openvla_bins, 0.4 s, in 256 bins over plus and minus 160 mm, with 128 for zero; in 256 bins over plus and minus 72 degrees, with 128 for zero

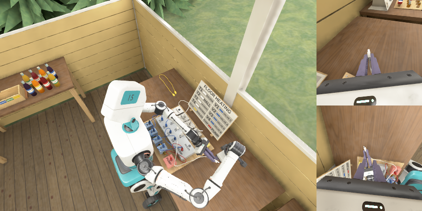R 386 320 1149, -3 40 91, -88 42 -21, 27. L 404 392 1335, 67 72 19, -56 66 -50, 12. Base. Camera 1383, -8 -59 -80

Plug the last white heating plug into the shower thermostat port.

128 128 128 128 128 128 53 115 80 91 93 100 126 0 128 128 128
